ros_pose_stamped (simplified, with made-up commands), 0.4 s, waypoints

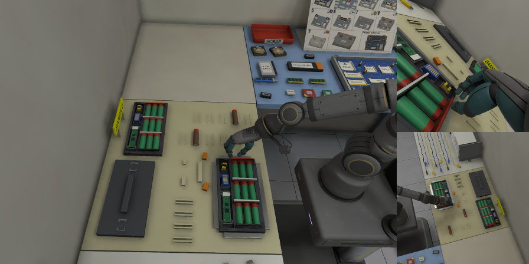R 425 -30 853, 14 0 -99, 99 -1 14, 13, tips 13 27 104, 20 52 105, 6 53 106. Base. Camera 566 480 1558, -3 -64 -76, -100 0 4
pose: {position: {x: 0.4247, y: -0.0303, z: 0.8529}, orientation: {x: 0.707, y: 0.704, z: 0.049, w: 0.050}}
gripper: {position: 0.0133}
thumb: {thumb_x: 0.0127, thumb_y: 0.0266, thumb_z: 0.1045}
index: {index_x: 0.0204, index_y: 0.0523, index_z: 0.1050}
middle: {middle_x: 0.0058, middle_y: 0.0526, middle_z: 0.1056}
base: {forward: 0.0000, left: 0.0000, turn_left: 0.000}

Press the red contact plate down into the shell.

pose: {position: {x: 0.4248, y: -0.0310, z: 0.8461}, orientation: {x: 0.706, y: 0.705, z: 0.049, w: 0.049}}
gripper: {position: 0.0216}
thumb: {thumb_x: 0.0127, thumb_y: 0.0215, thumb_z: 0.1045}
index: {index_x: 0.0204, index_y: 0.0564, index_z: 0.1050}
middle: {middle_x: 0.0058, middle_y: 0.0565, middle_z: 0.1055}
base: {forward: 0.0002, left: -0.0001, turn_left: 0.001}
